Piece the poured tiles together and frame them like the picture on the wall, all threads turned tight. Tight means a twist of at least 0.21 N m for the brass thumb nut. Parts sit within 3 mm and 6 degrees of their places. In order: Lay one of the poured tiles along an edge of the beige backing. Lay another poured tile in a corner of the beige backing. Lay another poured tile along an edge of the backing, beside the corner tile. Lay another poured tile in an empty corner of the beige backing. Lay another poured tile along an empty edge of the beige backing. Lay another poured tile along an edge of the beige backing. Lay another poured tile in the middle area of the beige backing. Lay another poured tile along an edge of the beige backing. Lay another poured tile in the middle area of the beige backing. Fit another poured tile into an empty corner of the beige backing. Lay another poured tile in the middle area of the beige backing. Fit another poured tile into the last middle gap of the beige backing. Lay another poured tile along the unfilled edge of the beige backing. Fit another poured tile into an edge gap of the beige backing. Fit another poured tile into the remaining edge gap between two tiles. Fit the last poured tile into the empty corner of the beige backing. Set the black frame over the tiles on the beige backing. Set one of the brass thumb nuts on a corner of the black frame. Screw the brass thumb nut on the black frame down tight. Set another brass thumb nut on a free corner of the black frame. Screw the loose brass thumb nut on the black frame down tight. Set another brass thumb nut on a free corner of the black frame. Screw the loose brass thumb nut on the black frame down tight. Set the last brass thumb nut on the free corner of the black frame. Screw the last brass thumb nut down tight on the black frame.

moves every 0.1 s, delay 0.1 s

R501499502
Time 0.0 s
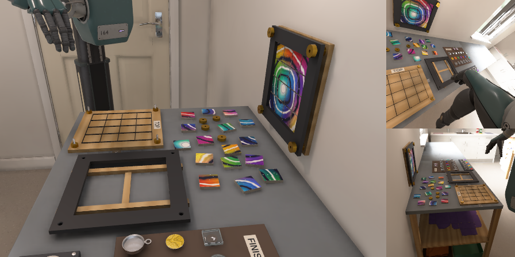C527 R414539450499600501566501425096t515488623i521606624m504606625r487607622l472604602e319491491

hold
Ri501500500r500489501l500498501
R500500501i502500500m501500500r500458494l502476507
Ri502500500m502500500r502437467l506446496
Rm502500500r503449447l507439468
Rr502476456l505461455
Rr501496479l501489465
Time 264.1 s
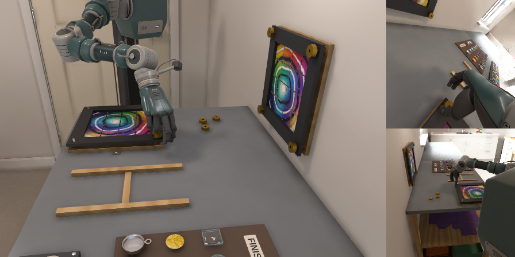C527 R482600439500600500547500412050t518513624i524578625m507578625r490540566l479540559e400550505

R503498495t496509499
R501498495t495506499
R499499494t495502500
R498499495t495500500
R497500495t494498500
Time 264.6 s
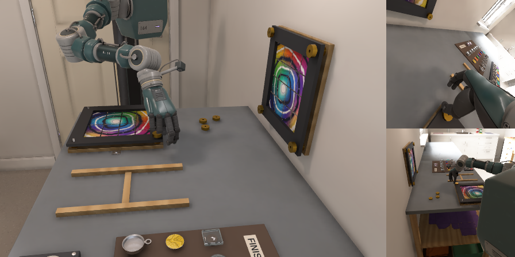C527 R484600436500600500547500412041t518522624i524578625m507578625r490540566l479540559e403549505

R495500495t494497500
R494500496t493496500
R493500497t493494500
R492500499t493493501
R491500501t495491501
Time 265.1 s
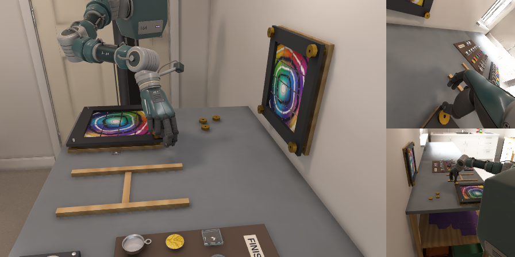C527 R483600433500600500547500412040t515523624i524578625m507578625r490540566l479540559e404549505

R491500503t495490501
R491500504t495487501
R492500506t495484500
R492500508t495481500
R495500509t499480501
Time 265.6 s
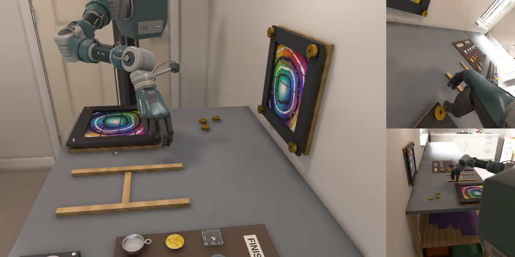C527 R480599433500600499546499411037t512526623i524578625m507578625r490540566l479540559e400549505

R499500510t503482501
R501500509t506490500
R501501508t507496500
R501500507t506502500
R503500506t505505501
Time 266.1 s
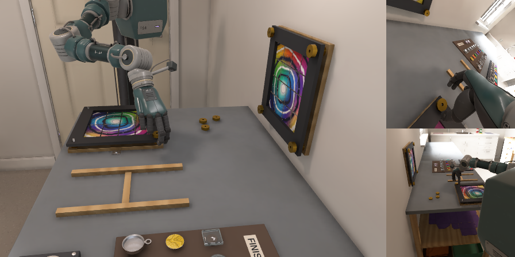C527 R478600436500600500547500412059t512504624i524578625m507578625r490540566l479540559e397549506

R504499506t503508501
R505499506t503509501
R506499504t503510500
R507499502t502510500
R507499501t502511499
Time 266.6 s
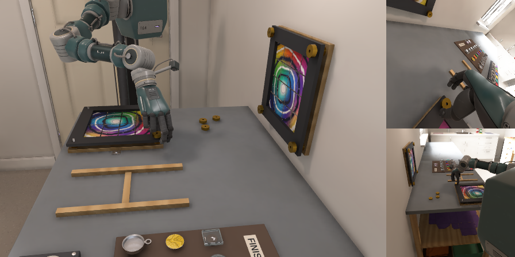C527 R480600439500600500547500412055t516508625i524578625m507578625r490540566l479540559e398550506

R507499499t501512499
R505499497t500512499
R505498496t499512499
R503498495t497509499
R501498494
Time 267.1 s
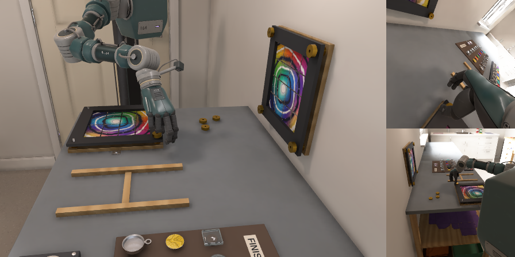C527 R483600438500600500547500412047t519516624i524578625m507578625r490540566l479540559e401550505

R500499495t496503500
R499499495t495500500
R498499495t495499500
R496499494t494499500
R494499495t493499500
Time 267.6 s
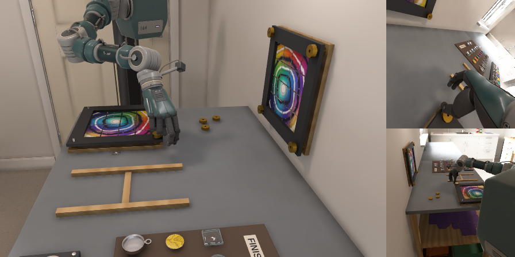C527 R484600435500600500547500412043t519520624i524578625m507578625r490540566l479540559e404550505

R492499496t492498500
R491499497t491497500
R490499498t490495500
R489499500t489494500
R488499501t488492499
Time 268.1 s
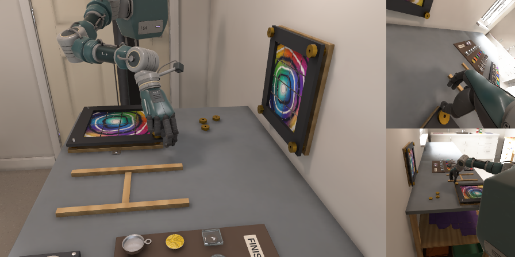C527 R483600433501600500547500412041t520522624i524578625m507578625r490540566l479540559e403550505

R488499503t486489499
R488499504t485486499
R488499505t483483500
R500498501500500500500t482479500 B500500500
Rt480476500
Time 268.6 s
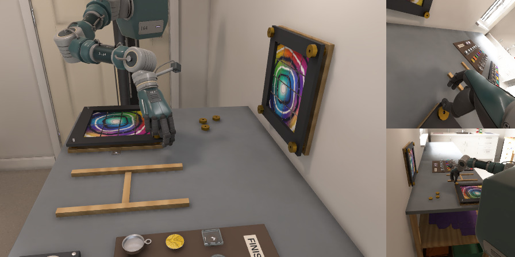C527 R481600434501600500547499412034t521529622i524578625m507578625r490540566l479540559e400550505

Rt480474499
Rt484476499
Rt484475498
Rt485474498
R495499501t485473497
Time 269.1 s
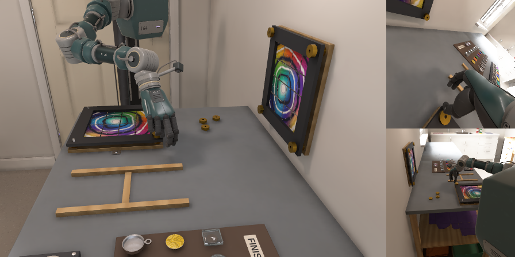C527 R484600434502600499546498411041t514522624i524578625m507578625r490540566l479540559e402550505

R500499498t486472497
R502496496t487473497
R500489498t489477497
R493485506
R483488518t493486497
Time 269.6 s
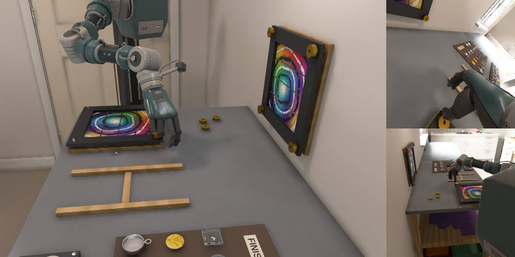C527 R485597432502600499546498411056t507507623i524578625m507578625r490540566l479540559e405550505

R479497526t506507501
R478501528t511516503
R482504523t510505502i500496500m500495500
R490509514t506504501
R498511505t503506500
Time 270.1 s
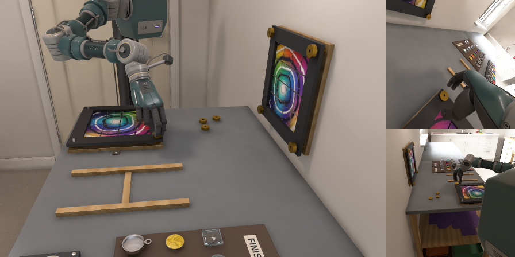C527 R475597443501600499546499411053t513508624i524576625m507576625r490540566l479540559e391549507

R501507502t501503500i500501500m500499500
Rt501506500i500498500m500497499r500500499
Rt500502500i500499500m499500500r499500500
Rt500506500m500501500
R500499501t500505500i500498500m500499500
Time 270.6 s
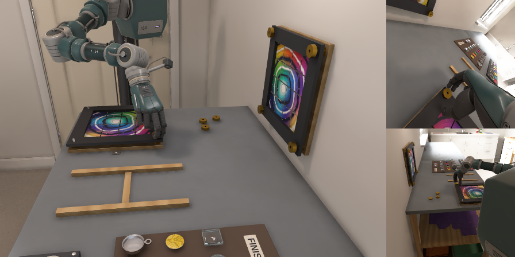C527 R475600443501600500547499412043t515514624i524573625m506572625r490540566l479540559e390550507

R502501501500500501500t500505500i500497500m500497500
R504502501t500505500r501500500
R504501501t500505500
R502500501t500502500
Rt500508499i499496500m500496499r500500498l500500499
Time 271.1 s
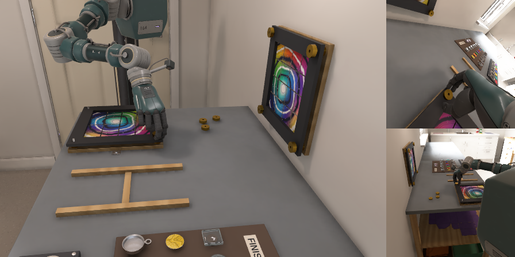C527 R476600443500600500547500411033t515522624i524570625m506570625r490540566l479540559e392551507

Rt500503500i500497500m500498500r499500500l500499500
Rt500504500i500496500m500496500
Rt500502501i500501501m500497501r500500501
Rt500503500i500502500m500496500
Rt500504500m500501500
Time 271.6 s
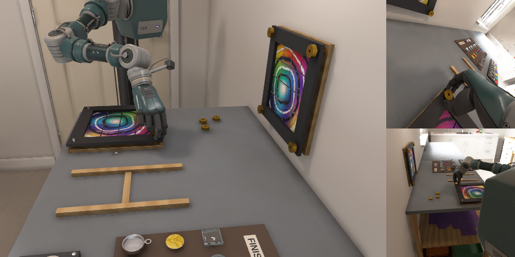C527 R476600443500600500547500411025t515527625i524568626m506566625r490540566l479539559e392551507

Rt499505500
Rt499502500
Rt500507498i500496499m500494498r500500499l500501499
Rt501513496i499492499m500490497r500500497l501500497
hold
Rt502516495i499493499m500491497r500500497l501501497
Rt502519493i499492498m500490496r500500497l501500497
Rt502520492m500489496l500500498
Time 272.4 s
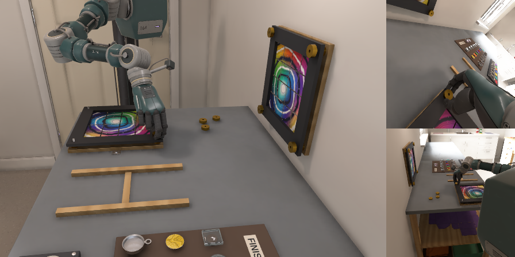C527 R476600443500600500547500411020t515531624i523567625m506565625r490540563l479539556e392551507

Rr500500497l500500498
Ri499491497m499489496l500500498
Rr500501497l500501498
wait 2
R500498502500505500500t502520493r499501498l500501499
R500498502500509500500e505498498
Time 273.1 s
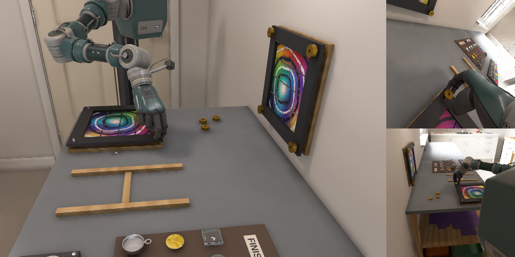C527 R476601443500600500547500412019t515531623i524566625m506565625r490541558l479540552e392551507

R501499502500512500500
R500499501500513500500t503521493m500488496r500502499l500501499
R500499501500513500500t505524491i498490497m500486495
R500499501500513501500t506527489i498488496m500485493
R500499501500513501500t508529488m499484493
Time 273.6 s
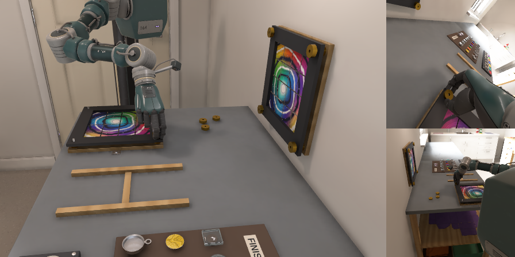C527 R476601443500600500529500404019t513532623i524566624m506566625r490543556l478542551e394551507

R500499501500512500500
R500498501500510500500m499483493
R500498502500507500500
R502498502500505500500t510528488i497487496m501488495
R502498502500504500500
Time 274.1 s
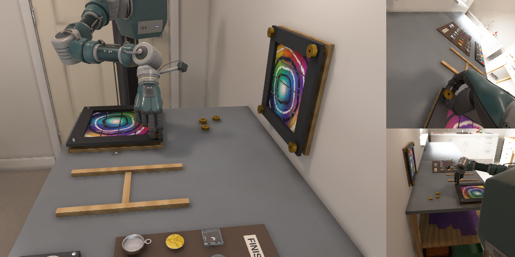C527 R476601443500600500512500401017t512532623i525566624m505563624r490543556l478542551e398552506

R502498502500504500500
R502499502500505500500
R502499501500507500500
R502499502500510499500t511528488i497486496m499487494
R502499502500512499500
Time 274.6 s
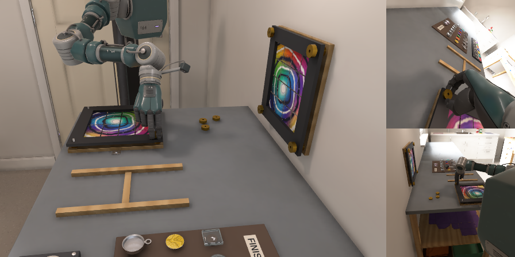C527 R476601443499600500503500400017t512532623i524566624m506563625r490543556l478542551e400552506

R502499502500513500500
R503499501500510500500t514528488
R503499501500507500500
R502499502500505500500
R503499502500504500500t516529487
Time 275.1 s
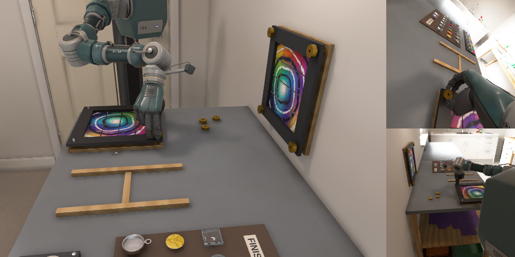C527 R476601443500600500486500401017t510533623i524566625m506563624r490543556l478542551e404553506

R504499501500504499500i497485495m500492497
R505498501500505499500
R505498501500507499500
R505499501500510500500e512497498
R505499501500509500500t516528488m500494497e510498499
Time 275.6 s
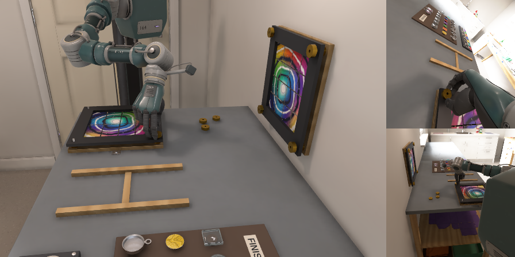C527 R475601443500600500477500403014t512533623i523567625m506559623r490543556l478542551e406554506

R505498501500506500500
R506499500500504499500
R506499500499504499500
R506498500499504499500t518528487i498484495
R505499500500504499500
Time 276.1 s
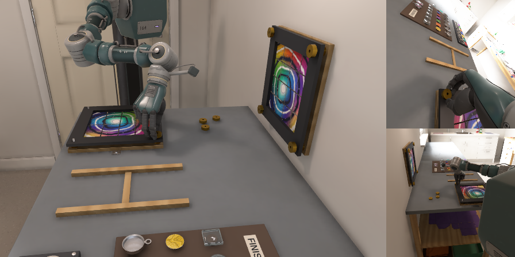C527 R475601443499600500466500406014t510534623i523566625m506559623r490543556l478542551e410553506

R505499500500503499500
Rt520529486
hold
R507498500t507526489i500487496m500494497
hold
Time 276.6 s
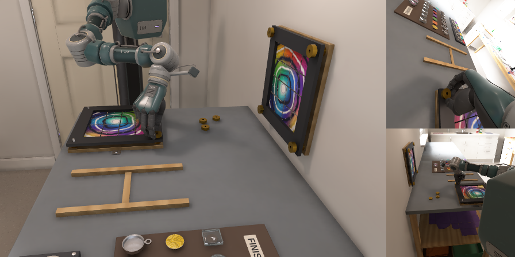C527 R475601444499600500462500407012t512534623i522566625m506556622r490543556l478542551e411554506

R501500500500500500500
hold
Rt512525490i498483495m500493498
Ri498482495
R500499501500500500500t512525490
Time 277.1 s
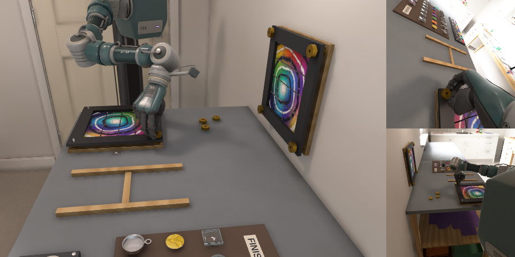C527 R474601444499600500462500408006t508538621i524566625m506553621r490543556l478542551e410554506

Rt513525489m500497498
Rt510526489m499495498
Ri497485495m499492497
Rm499492497
R500499502500500500500t509521489
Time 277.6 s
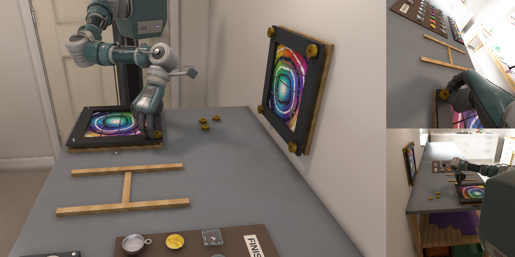C527 R473601443498600500461499408000t509544621i523561625m505553622r490543556l478542551e410554506

Ri498485495m500491496
R501499502m500492496
Rt508518490
hold
Rt505513492
Rt505509494i498491496m499494496r500500501l500500501
Rt503490502i500503500m500506501r500499502l501498504
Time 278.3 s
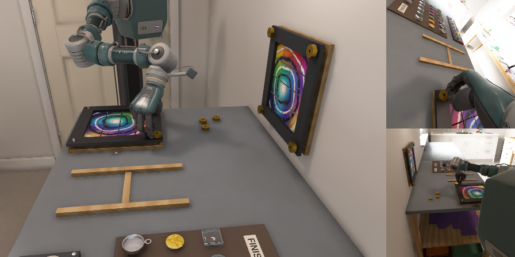C527 R472601443498600500460499408000t514550618i523557624m505555623r490543556l478542551e409553506

Rt502469506i501513501m500517503r500498505l501498506
Rt502465506i501519501m500520503r500498508l501498507
Rt503463506i500517501m501519502
Rt504470502i500509500r500499505l500499503
Rt500491501m501505500r500500502
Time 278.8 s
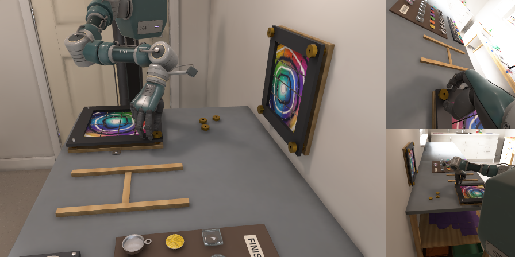C527 R474600443498600500461500408040t515520623i524575625m505575626r490541564l479539558e410553506

Rt499502501m501501500
R502499501500486499500
R510498501500464498500t499505500
R511498501499448499500m501499500
R507497502499443499500t500502500m500499499
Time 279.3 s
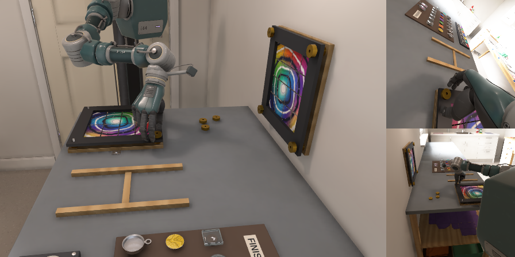C527 R475601443499600501480500402050t515514624i524578625m506579626r490541566l478539559e405553506

R501497502499454500500e470491503
R498496501499474499500
hold
R500498502
hold
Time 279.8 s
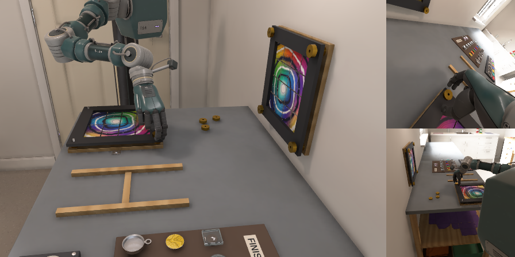C527 R476600443500600500541500409047t515516624i524578625m506578625r490541566l478539559e393550507

hold
hold
R500501501t500505500i500495500m500496500
R500502501500501501500
Rm500496500
Rt500504500i500496500m500496500
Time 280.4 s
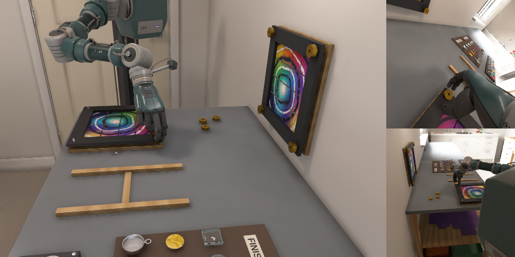C527 R476600443500600500540500409041t515519624i524574625m506575625r490541566l478539559e393551507

Rt500504500i500496500m500496500
Ri500496500m500496500
Rt500504500i500496500m500496500
Rt500504500i500496500m500496500
Rt500504500i500496500m500496500
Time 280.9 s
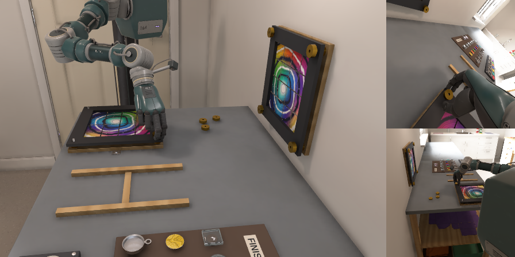C527 R476601443499600500540500408030t515524624i524569625m506569625r490541566l478539559e393551507

Rt500504500i500501500m500496500
Rt499504500m500501500
Rt499504500
Rt500504500
Rt501505498i499497499m500496499
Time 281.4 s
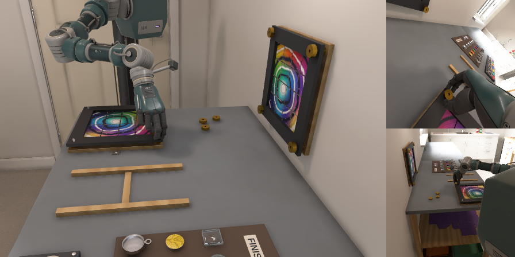C527 R476601443499600500540500408024t515529625i524569625m506568625r490541566l478539559e393551507

Rt502516495i499491498m500490497r500500498l501501498
Rt503527489i498485496m499485494r500500497
Rt503529488i498484496m499485494l501501497
Rt503530487m499485494r500500497
Rr500500497l500500498
Rl500500498
